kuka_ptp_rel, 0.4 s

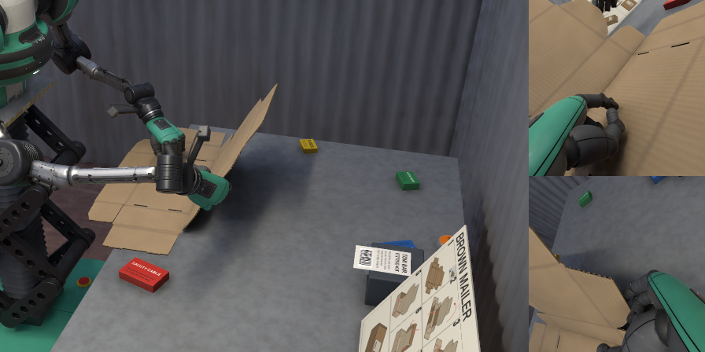R joints 42 28 -15 66 81 -80 33, 575 -168 923, -33 87 -37, 85 11 -52, 34, tips 15 13 124, 15 80 126, 6 44 74, -10 40 66, -21 39 59. L joints -6 31 -25 118 27 -40 -3, 397 76 772, 19 -19 -96, -78 57 -27, 0, tips 33 -78 94, 29 -110 121, 6 -40 64, -10 -38 59, -22 -38 54. Torso joints 280. Base. Camera 899 -1416 1727, -14 84 -53, 98 19 4

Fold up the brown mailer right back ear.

R: PTP_REL {A1 5.00, A2 -0.58, A3 0.87, A4 -16.95, A5 0.64, A6 -0.05, A7 -11.06}
R: GRIP(33.0)
